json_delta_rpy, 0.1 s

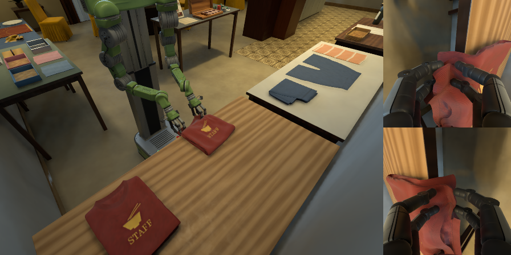R 498 -108 792, 67 0 -74, -74 0 -67, 29, tips 18 -26 145, 18 19 143, -18 18 143, -18 -23 144. L 507 92 792, 67 1 -74, 74 0 67, 18, tips 18 20 144, 18 -14 142, -18 -15 142, -18 14 142. Base. Camera 1178 -640 1694, -51 48 -71, 70 72 -2

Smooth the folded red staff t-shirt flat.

{"right": {"position": {"x": 0.8, "y": -0.1, "z": 1.4}, "grip": 0.42, "thumb": {"thumb_x": 0.0, "thumb_y": -1.0, "thumb_z": 0.5}, "index": {"index_x": 0.0, "index_y": 2.6, "index_z": 0.6}, "middle": {"middle_x": 0.0, "middle_y": 2.2, "middle_z": 0.5}, "ring": {"ring_x": 0.0, "ring_y": -1.7, "ring_z": 0.2}}, "left": {"position": {"x": 0.3, "y": -0.1, "z": 1.3}, "grip": 0.36, "thumb": {"thumb_x": 0.0, "thumb_y": 1.3, "thumb_z": 0.6}, "index": {"index_x": 0.0, "index_y": -2.4, "index_z": 0.7}, "middle": {"middle_x": 0.0, "middle_y": -2.4, "middle_z": 0.5}, "ring": {"ring_x": 0.0, "ring_y": 2.4, "ring_z": 0.5}}}
